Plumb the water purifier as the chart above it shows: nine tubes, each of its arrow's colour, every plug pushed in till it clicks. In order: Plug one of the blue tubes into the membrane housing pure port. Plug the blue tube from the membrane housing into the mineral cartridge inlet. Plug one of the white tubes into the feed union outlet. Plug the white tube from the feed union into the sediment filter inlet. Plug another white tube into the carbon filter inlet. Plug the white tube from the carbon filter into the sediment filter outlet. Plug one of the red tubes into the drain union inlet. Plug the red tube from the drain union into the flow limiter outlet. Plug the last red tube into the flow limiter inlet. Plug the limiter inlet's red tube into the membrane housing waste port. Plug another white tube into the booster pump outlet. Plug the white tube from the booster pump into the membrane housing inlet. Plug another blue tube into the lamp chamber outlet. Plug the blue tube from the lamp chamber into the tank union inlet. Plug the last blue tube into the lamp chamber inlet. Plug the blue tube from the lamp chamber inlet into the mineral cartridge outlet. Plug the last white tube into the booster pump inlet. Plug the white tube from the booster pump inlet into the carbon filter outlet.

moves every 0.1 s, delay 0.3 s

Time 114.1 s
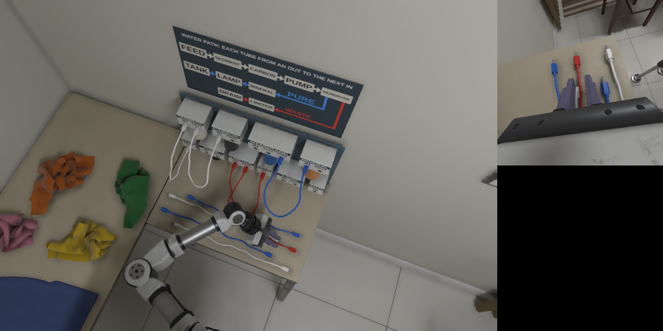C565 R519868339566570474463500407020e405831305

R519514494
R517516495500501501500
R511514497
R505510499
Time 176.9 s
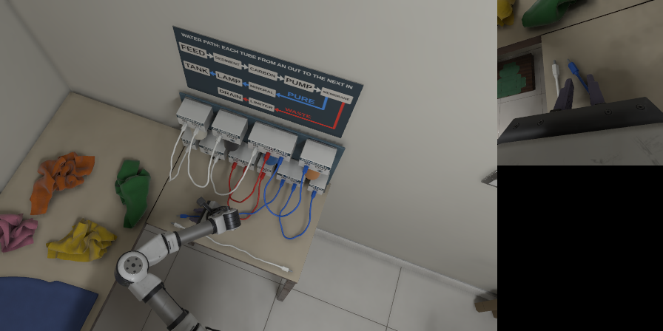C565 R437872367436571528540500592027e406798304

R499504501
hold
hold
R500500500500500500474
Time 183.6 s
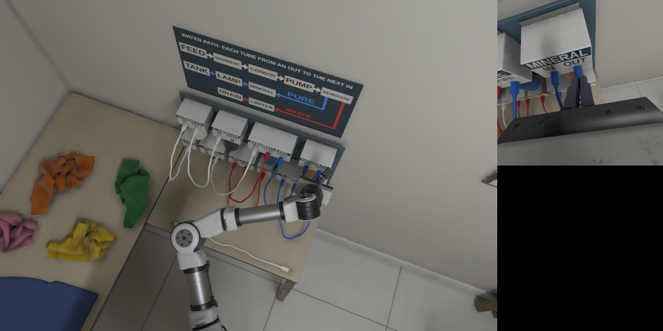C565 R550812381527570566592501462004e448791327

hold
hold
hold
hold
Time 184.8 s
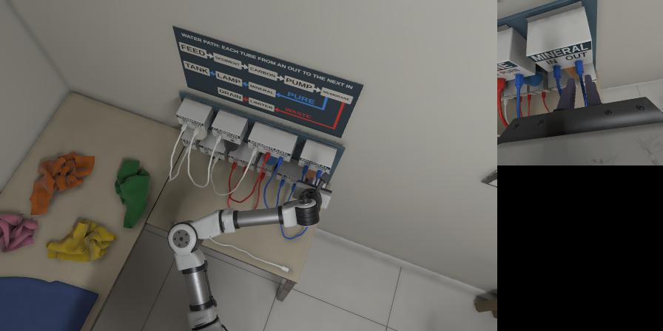C565 R546809376523569569595500468019e444787324

R449505476499481500500
R448513482499481500500
R447518485499481501500
R447523487499481501500
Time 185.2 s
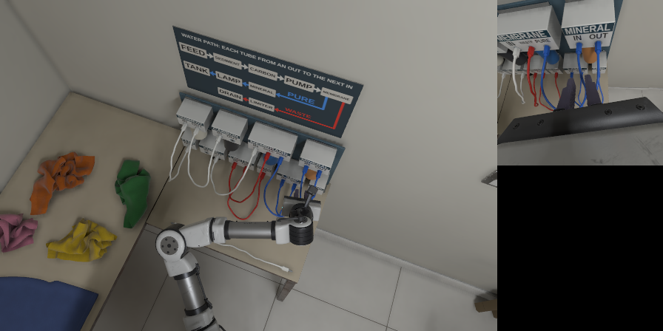C565 R529805363507568573600500490019e435781318

R448526489499480500500
R449528491499480500500
R449529493499481500500
R450530493499481500500e477503483
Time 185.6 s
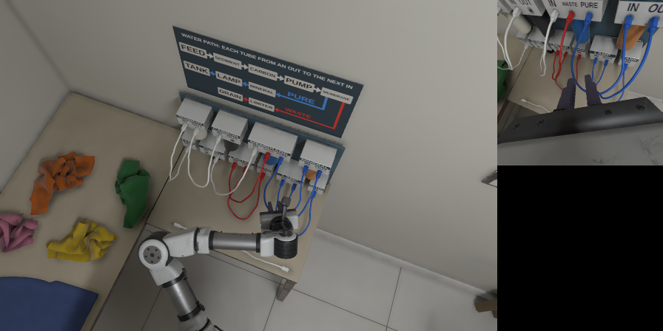C565 R507813357487569571598500518019e423782312

R451532494499481500500e480495480
R452532494499481501500
R453533495499481500500
R455534495500481500500
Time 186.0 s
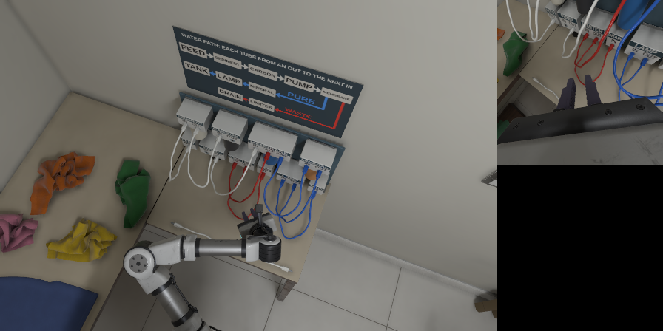C565 R488824354471570566591499541019e416784307

R455535496500481500500
R456536497499481500500e488499487
R457536498499481500500e492497489
R459536499500481500500
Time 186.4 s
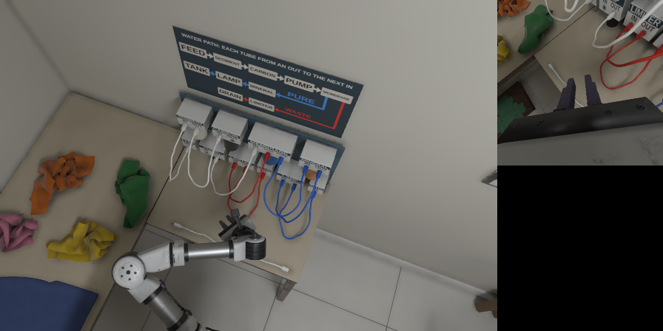C565 R468838352454570555576500565019e408786301

R462538501500482499500
R468536504500485499500
R477531506500488500500e500510505
R486522507499492500500e506499507
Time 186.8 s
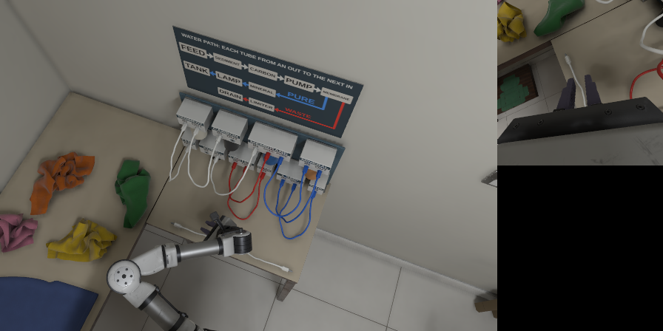C565 R448855351439570537552500585019e402791297

R493513506500495500500e506496506
R497506503e504498503
R499502501500500500500
hold
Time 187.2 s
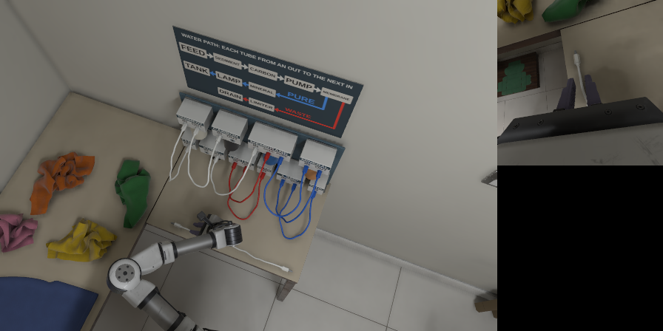C565 R439867353435571527539500592019e402793298

hold
R497501501
R492503502
R485507504500501499500
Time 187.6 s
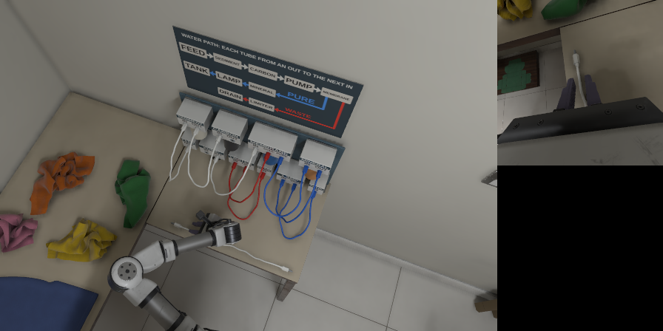C565 R438868354434571526537500593019e403793299

R479511505
R478515506499501499500
R481516505
R488514504
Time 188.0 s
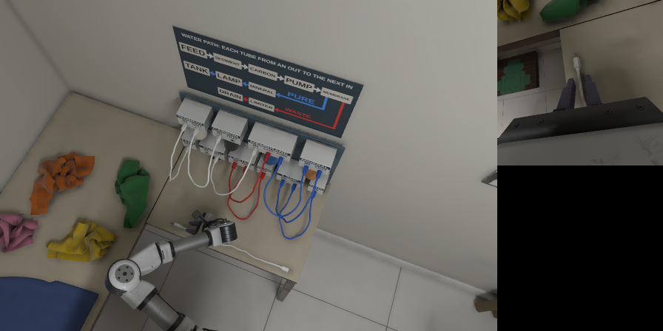C565 R434870355435571527538500593019e401793297

R495510502
R499505500
hold
R500500500
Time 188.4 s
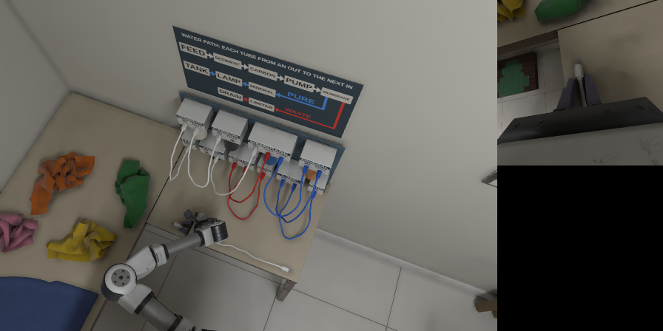C565 R427877357436572526538500592019e398797294

R500500500500500500481
hold
hold
hold
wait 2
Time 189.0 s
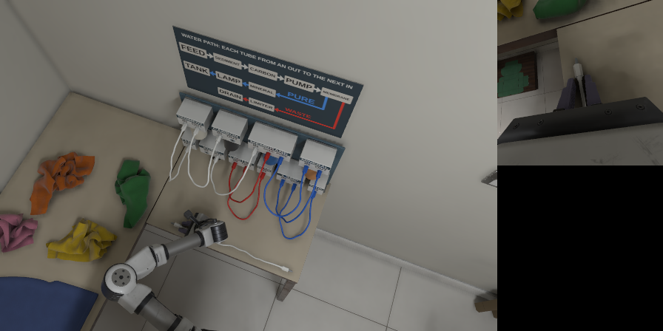C565 R427877357436572527538500592017e398797294

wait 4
R500495501500502500500
R500490502500504500500
R500485504499508500500
R501484507498512501500
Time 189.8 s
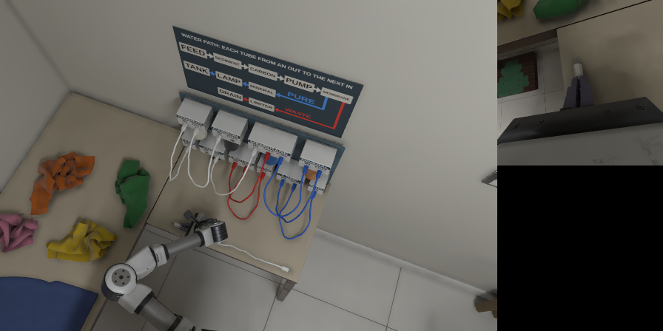C565 R427877357436572527539500592004e398796294

R501484509498516502500e496489487
R501486510497518503500e490500484
R501487511497519503500e491500484
R501489510496519504500e493495486
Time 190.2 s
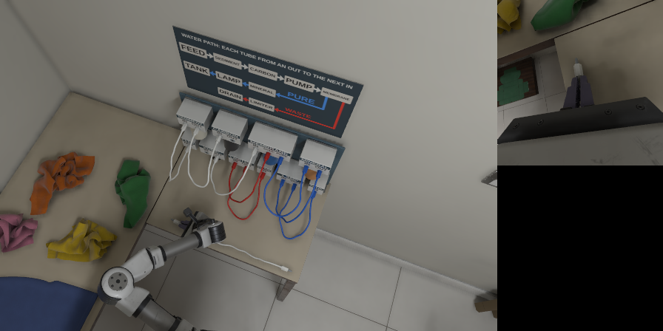C565 R427871359439572534551503586004e397791289

R501490510497519505500e491502486
R500491509497519505500e490505484
R500492509497518505500
R500491509497518505500
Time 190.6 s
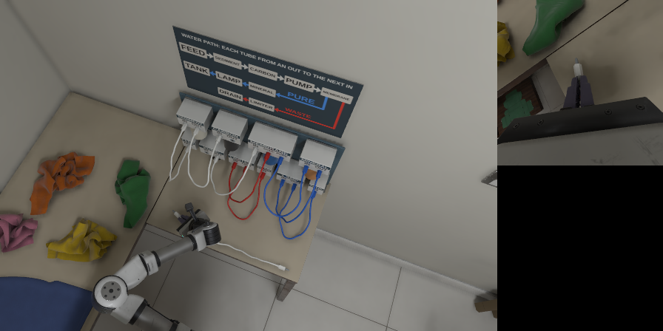C565 R428866363446571545570509571004e394791284

R501491509497518505500e492504485
R501491509498519505500e490509483
R500492508499519506500e493501483
R500491508499519506500
